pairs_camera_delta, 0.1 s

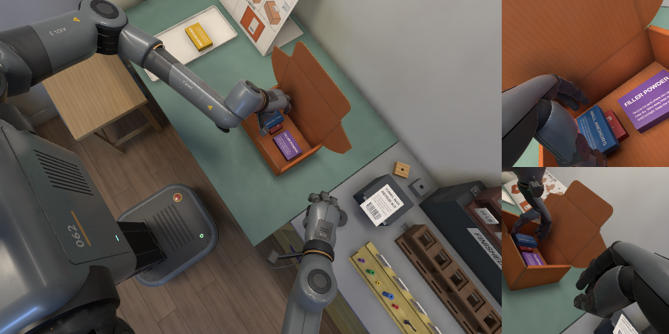R 160 98 655, 10 -16 98, 34 -92 -18, 7, tips 16 35 124, 24 58 125, 6 58 125, -14 59 121. L 70 -166 816, -5 23 97, -83 53 -17, 77, tips 17 -1 123, 28 -93 124, 6 -96 125, -17 -93 121. Base. Camera 1595, 6 -23 -97

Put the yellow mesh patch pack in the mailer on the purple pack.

R: position x=+0 y=+0 z=+0 grip=+1 thumb thumb_x=+0 thumb_y=+0 thumb_z=+0 index index_x=+0 index_y=+0 index_z=-1 middle middle_x=+0 middle_y=+0 middle_z=+0 ring ring_x=+0 ring_y=+0 ring_z=+0 | L: position x=-6 y=-19 z=-38 rotation rx=-0.1 ry=-0.1 rz=+0.1 grip=-2 thumb thumb_x=+0 thumb_y=+0 thumb_z=+0 index index_x=+0 index_y=+0 index_z=+0 middle middle_x=+0 middle_y=+3 middle_z=+0 ring ring_x=+0 ring_y=+1 ring_z=+0 | base forward=+0 left=+0 turn_left=+0.0
